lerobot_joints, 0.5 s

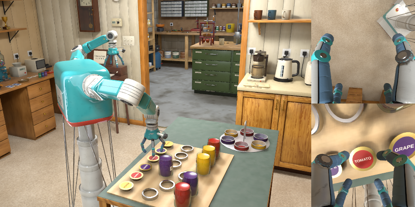R joints 38 101 -74 136 70 -56 -104, 246 -420 912, 1 0 -100, -92 40 -1, 69, tips 0 -41 123, 41 0 123, 0 41 123, -41 0 123. L joints 47 92 -16 112 -73 114 -52, 345 439 1204, 0 0 -100, 0 -100 0, 126, tips 0 73 123, 73 0 123, 0 -73 123, -73 0 123. Torso joints 523. Base. Camera -335 -1674 1645, 41 85 -33, 90 -44 -3
{"right_j1.pos": 38.2, "right_j2.pos": 101.0, "right_j3.pos": -73.7, "right_j4.pos": 136.2, "right_j5.pos": 70.1, "right_j6.pos": -55.5, "right_j7.pos": -103.9, "right_grip.pos": 54, "right_thumb_x.pos": 0.0, "right_thumb_y.pos": -41.2, "right_thumb_z.pos": 123.3, "right_index_x.pos": 40.8, "right_index_y.pos": 0.0, "right_index_z.pos": 123.1, "right_middle_x.pos": 0.0, "right_middle_y.pos": 40.8, "right_middle_z.pos": 123.1, "right_ring_x.pos": -40.8, "right_ring_y.pos": 0.0, "right_ring_z.pos": 123.1, "left_j1.pos": 46.9, "left_j2.pos": 91.5, "left_j3.pos": -15.6, "left_j4.pos": 111.5, "left_j5.pos": -72.6, "left_j6.pos": 113.7, "left_j7.pos": -51.8, "left_grip.pos": 100, "left_thumb_x.pos": 0.0, "left_thumb_y.pos": 72.7, "left_thumb_z.pos": 123.1, "left_index_x.pos": 72.8, "left_index_y.pos": 0.0, "left_index_z.pos": 123.1, "left_middle_x.pos": 0.0, "left_middle_y.pos": -72.8, "left_middle_z.pos": 123.1, "left_ring_x.pos": -72.8, "left_ring_y.pos": 0.0, "left_ring_z.pos": 123.1, "t1.pos": 523.2, "forward.pos": 0.0, "left.pos": 0.0, "turn_left.pos": 0.0}

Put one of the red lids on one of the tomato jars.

{"right_j1.pos": 34.8, "right_j2.pos": 95.7, "right_j3.pos": -75.6, "right_j4.pos": 132.2, "right_j5.pos": 63.7, "right_j6.pos": -53.7, "right_j7.pos": -101.6, "right_grip.pos": 36, "right_thumb_x.pos": 0.0, "right_thumb_y.pos": -33.6, "right_thumb_z.pos": 123.4, "right_index_x.pos": 33.6, "right_index_y.pos": 0.0, "right_index_z.pos": 123.2, "right_middle_x.pos": 0.0, "right_middle_y.pos": 33.6, "right_middle_z.pos": 123.2, "right_ring_x.pos": -33.6, "right_ring_y.pos": 0.0, "right_ring_z.pos": 123.2, "left_j1.pos": 46.9, "left_j2.pos": 91.5, "left_j3.pos": -15.7, "left_j4.pos": 111.5, "left_j5.pos": -72.6, "left_j6.pos": 113.8, "left_j7.pos": -51.7, "left_grip.pos": 100, "left_thumb_x.pos": 0.0, "left_thumb_y.pos": 72.7, "left_thumb_z.pos": 123.1, "left_index_x.pos": 72.8, "left_index_y.pos": 0.0, "left_index_z.pos": 123.1, "left_middle_x.pos": 0.0, "left_middle_y.pos": -72.8, "left_middle_z.pos": 123.1, "left_ring_x.pos": -72.8, "left_ring_y.pos": 0.0, "left_ring_z.pos": 123.1, "t1.pos": 523.2, "forward.pos": 0.0, "left.pos": 0.0, "turn_left.pos": 0.0}
